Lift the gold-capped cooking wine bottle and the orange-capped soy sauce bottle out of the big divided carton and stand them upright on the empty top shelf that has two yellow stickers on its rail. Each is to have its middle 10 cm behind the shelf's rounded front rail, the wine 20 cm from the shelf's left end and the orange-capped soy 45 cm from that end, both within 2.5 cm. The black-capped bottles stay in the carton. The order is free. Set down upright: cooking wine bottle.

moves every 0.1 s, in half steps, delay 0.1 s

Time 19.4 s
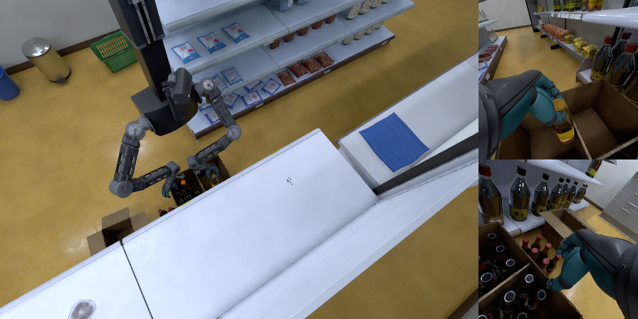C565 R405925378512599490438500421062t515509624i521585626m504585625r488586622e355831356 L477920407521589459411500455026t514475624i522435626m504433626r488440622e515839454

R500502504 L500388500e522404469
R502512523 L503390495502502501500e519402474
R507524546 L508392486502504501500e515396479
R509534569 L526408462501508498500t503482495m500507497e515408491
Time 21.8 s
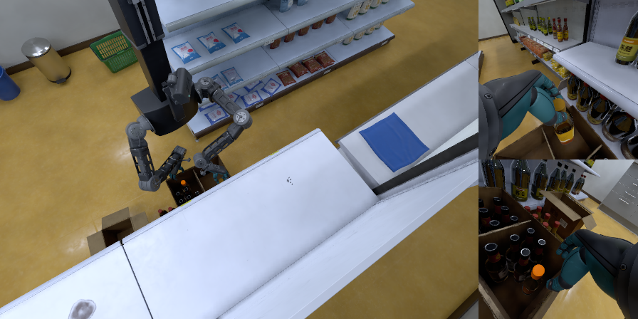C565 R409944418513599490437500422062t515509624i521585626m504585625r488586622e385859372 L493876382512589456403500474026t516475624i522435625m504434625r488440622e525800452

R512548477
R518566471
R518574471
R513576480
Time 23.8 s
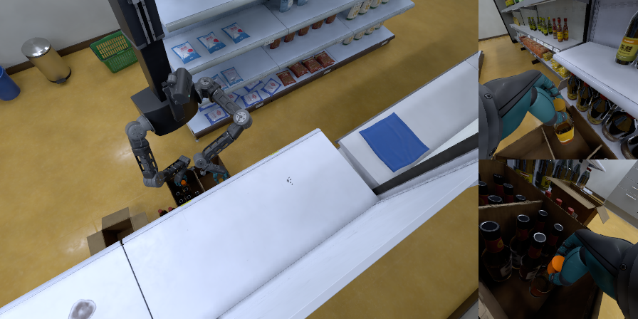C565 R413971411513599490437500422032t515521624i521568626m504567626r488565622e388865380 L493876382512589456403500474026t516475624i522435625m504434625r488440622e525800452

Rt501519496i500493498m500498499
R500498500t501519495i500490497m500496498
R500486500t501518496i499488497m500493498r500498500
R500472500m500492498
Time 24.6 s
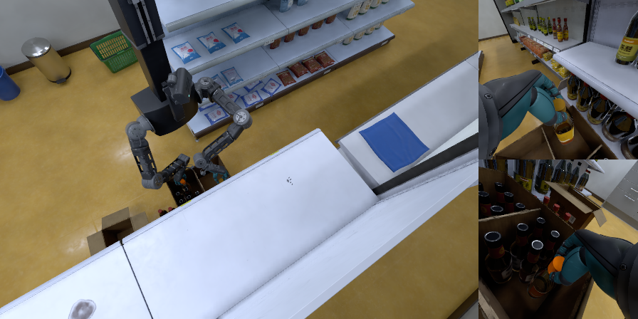C565 R413961411513599490437501422029t515524624i521567625m503569626r488562622e387861375 L493876382512589456403500474026t516475624i522435625m504434625r488440622e525800452

hold
hold
hold
hold
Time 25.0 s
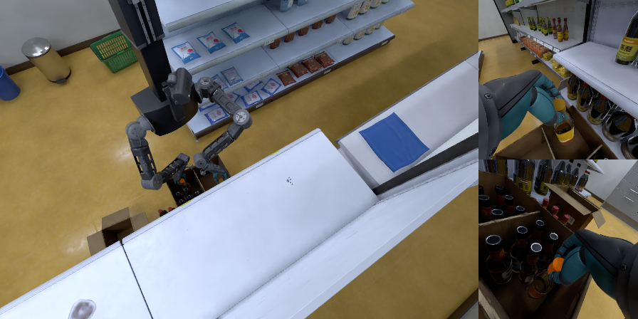C565 R413961411513599490437500422028t516525624i521567625m503569626r488562622e387861375 L493876382512589456403500474026t516475624i522435625m504434625r488440622e525800452

Rt500518495m501492497
hold
hold
hold
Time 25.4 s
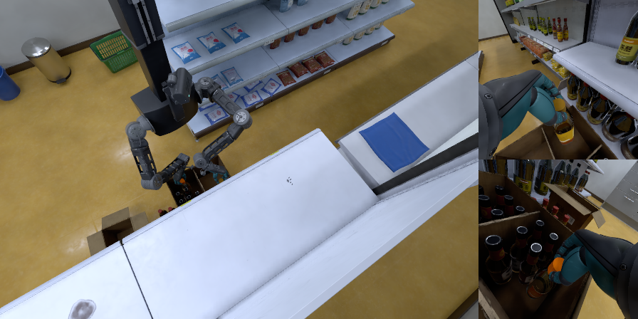C565 R413961411513599490437500422028t516525624i521567625m504569626r488562622e387861375 L493876382512589456403500474026t516475624i522435625m504434625r488440622e525800452

hold
R500496500 L500496500
R500490500e497492501 L500490500e500490500
R500482500t499517495m501491497e497484501 L500484500e500482500
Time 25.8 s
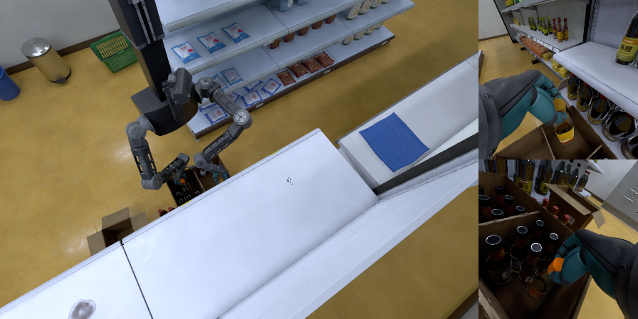C565 R413960411513599490437500422028t516525624i521567625m504569626r488562622e387861375 L493876382512589456403500474026t516475624i522435625m504434625r488440622e525799452

R499476497e499476502 L500476500e498476499
R499470497e500468500 L501470498e500470500
R501462498e502462501 L501462498e500462500
R500456500e500458500 L500456500e500458500
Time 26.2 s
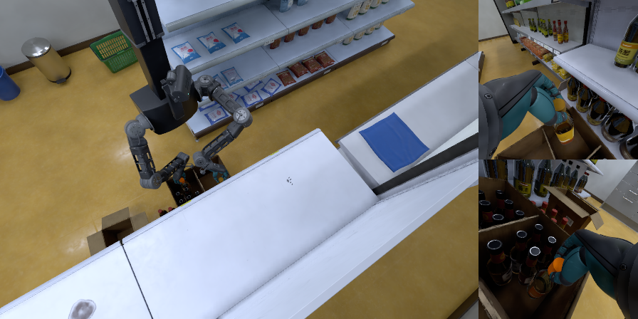C565 R413954410513599490437500422028t515524624i521566625m504569626r488562622e387854375 L493870382512589456403500474026t516475624i522435625m504434625r488440622e525793452

R500450500e499454497 L500450500e500454500
R500446500e500454496 L500446500e502452501
R500452500e499458497 L500452500e500456500
R500460500e500462500 L500460500e500460500
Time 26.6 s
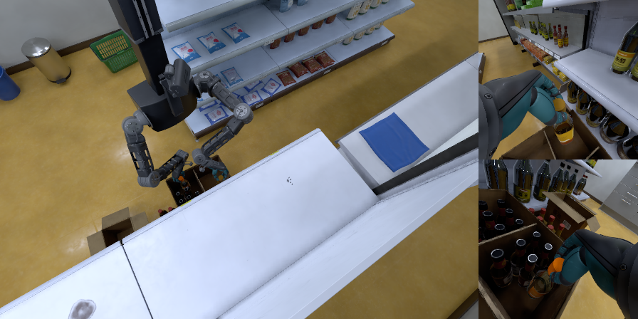C565 R413944411513599490437500422028t515524624i521566625m504569626r488562622e386844375 L493859382512589456403500474026t516475624i522435625m504434625r488440622e525783452

R500460500e500462500 L500462500e500460500
R500462500e500462500 L500462500e500462500
R500464500e501462503 L500464500e500462500
R500460500e501460503 L500460500e500460500
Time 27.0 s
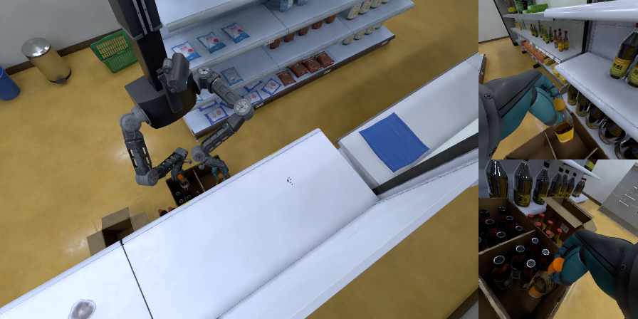C565 R413935410513599490437500422028t515524624i521566625m504569626r488562622e386836375 L493851382512589456403500474026t516475624i522435625m504434625r488440622e525774452

R500456500e500458500 L500456500e500458500
R500458500t501518496i500491498e500460500 L500458500e500458500
R500460500e500460500 L500462500e500460500
R500458500e500458500 L500458500e500458500
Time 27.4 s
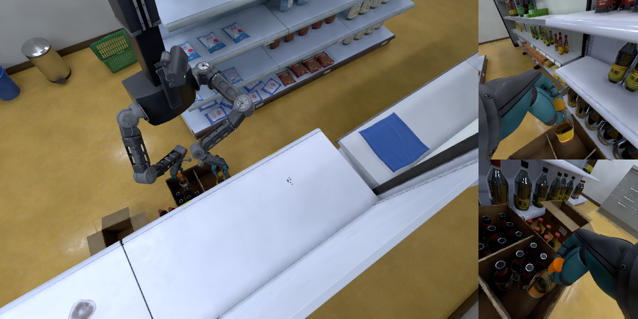C565 R413926411513599490437500422028t515524624i521566626m504569626r488562622e386827375 L493842382512589456403500474026t516475624i522435625m504434625r488440622e525765452

R500458500e500458500 L500458500e500458500
R500460500e500460500 L500458500e500460500
R500460500e500462500 L500462500e500462500
R500460500e500462500 L500460500e500462500
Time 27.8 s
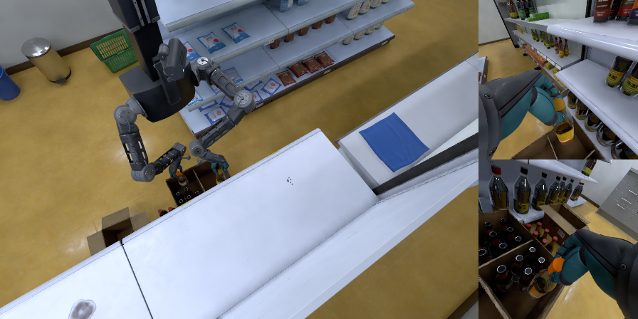C565 R413918411513599490437500422028t515524624i521566626m504569626r488562622e386818375 L493833382512589456403500474026t516475624i522435625m504434625r488440622e525757452

R500460500e500460500 L500460500e500460500
R501458498e500458500 L500458500e500458500
R500458500t502518495i499491497e500458500 L500458500e500458500
R498458499e500458500 L500458500e500458500
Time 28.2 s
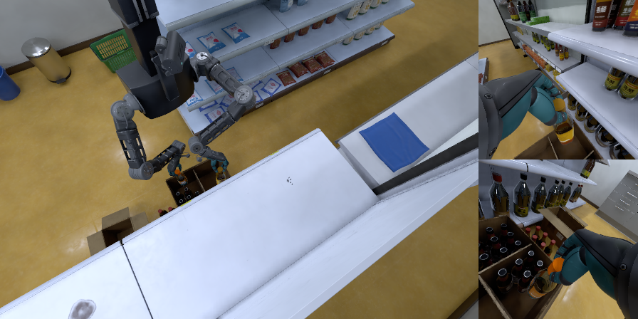C565 R413909411513599490437500422028t515524624i521566626m504569626r488562622e386809375 L493824382512589456403500474026t516475624i522435625m504434625r488440622e525748452

R500460500e500460500 L500460500e500458500
R500462500e502462501 L500462500e500462500
R500460500e500462500 L501460498e500462500
R500458500e500460500 L501458498e500460500
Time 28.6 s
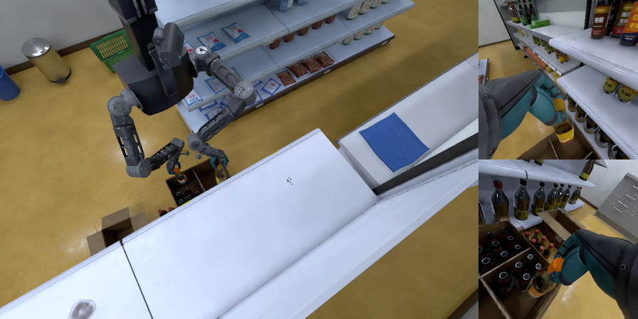C565 R413900411513599490437500422028t516524624i521566625m504569626r488562622e386801375 L493815382512589456403500474026t516475624i522435625m504434625r488440622e525739452

R501458498e500460500 L500458500e500458500
R501460498e500460500 L500460500e500460500
R500462500e501460503 L500462500e500462500
R500458500e501458503 L500460500e500458500
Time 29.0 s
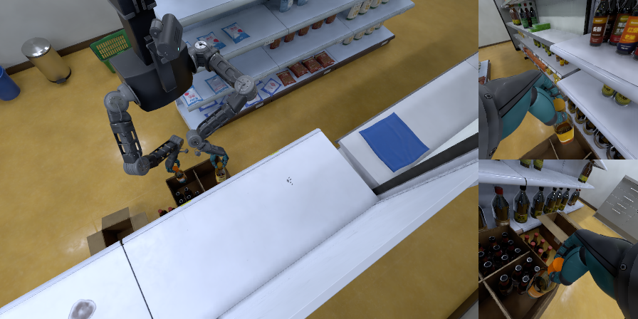C565 R413891410513599490437500422028t516524624i521566625m504569626r488562622e386792375 L493807382512589456403500474026t516475624i522435625m504434625r488440622e525730452

R500454500e500456500 L500454500e500454500
R500454500e500456500 L500454500e500456500
R500456500e500458500 L500456500e500458500
R500462500e502460501 L500462500e498460499
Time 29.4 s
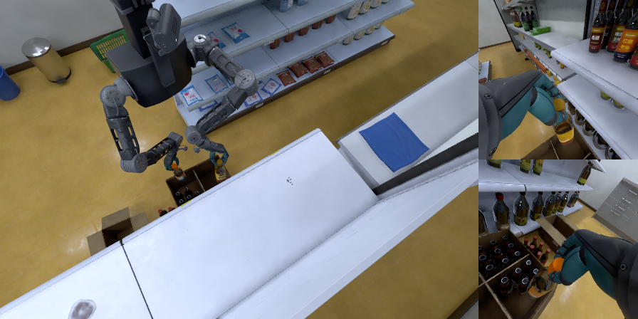C565 R413882411513599490437500422028t516524624i521566625m504569626r488562622e386782375 L493797382512589456403500474026t516475624i522435625m504434625r488440622e525721452

R500468500e502464504 L500468500e498464499
R500474500e501468506 L500474500e498470499
R500482500e500478504 L500482500e498480499
R500490500 L500490500
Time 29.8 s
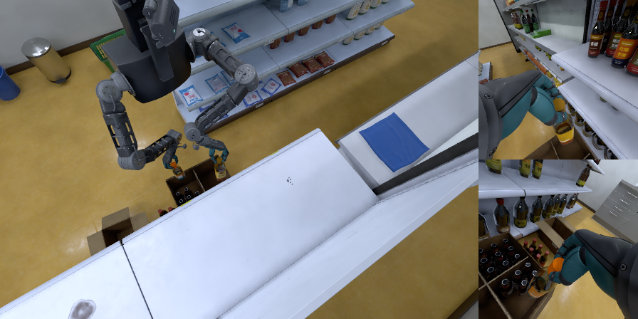C565 R413876411513599490437500422028t516524624i521566625m504569626r488562622e387776376 L493791382512589456403500474026t516475624i522435625m504434625r488440622e525714451

hold
hold
hold
hold
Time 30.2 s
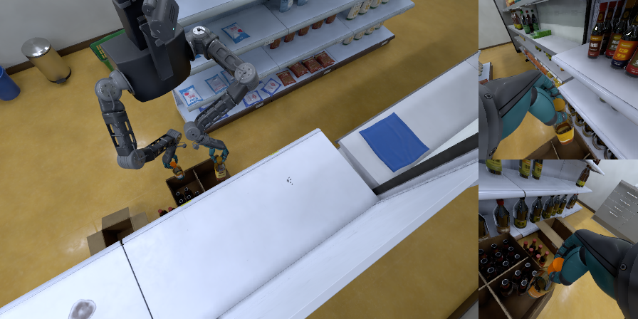C565 R413875411513599490437500422028t516524624i521566625m504569626r488562622e386775376 L493790382512589456403500474026t516475624i522435625m504434625r488440622e525714452

hold
Rm500490496
hold
hold
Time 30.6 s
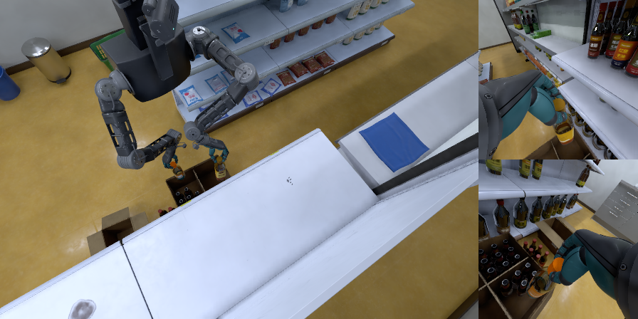C565 R413875411513599490437500422028t516524624i521566625m504568626r488562622e386775375 L493790382512589456403500474026t516475624i522435625m504434625r488440622e525714452

hold
hold
hold
hold
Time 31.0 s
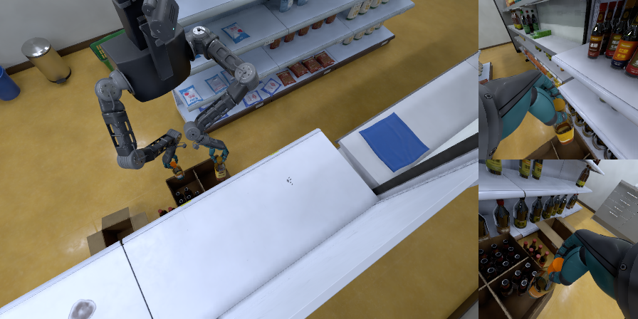C565 R413875411513599490437500422028t516524624i521566625m503568625r488562622e386775375 L493790382512589456403500474026t516475624i522435625m504434625r488440622e525714452

R500498500 L500498500
R500492500 L500494500
R500486500t499518496e500486500 L500486500e498486499
R501478498e502476501 L500478500e498476499
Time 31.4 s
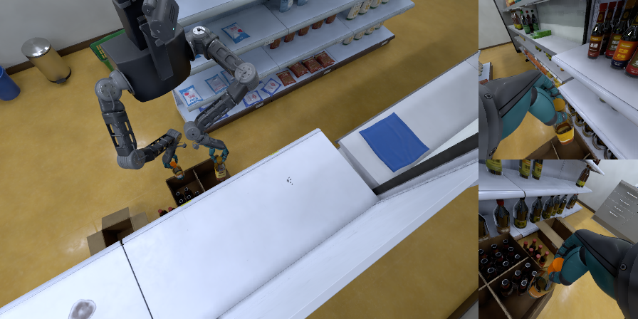C565 R413874411513599490437500422028t516524624i521566625m503568625r488562622e386774375 L493789382512589456403500474026t516475624i522435625m504434625r488440622e525713452

R501472498e502470501 L500472500e498470499
R500466500e500466500 L500468500e500466500
R500458500e500460500 L500458500e500460500
R500452500e499456497 L500452500e500456500
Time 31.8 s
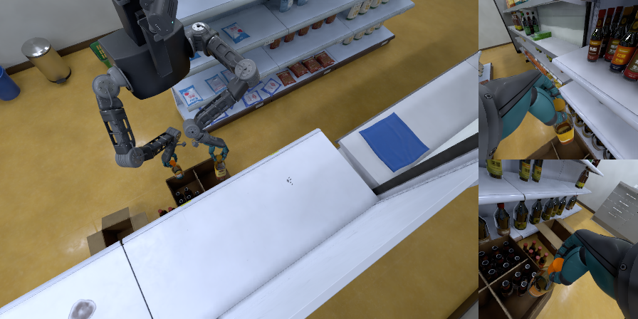C565 R413867411513599490437500422028t515524625i521566625m503568625r488562622e387767375 L493783382512589456403500474026t516475624i522435625m504434625r488440622e525705452

R500446500e499454494 L500446500e502452501
R498452499e499456497 L500452500e500456500
R498458499e500458500 L501456498e500458500
R500460500e501460503 L500460500e500460500
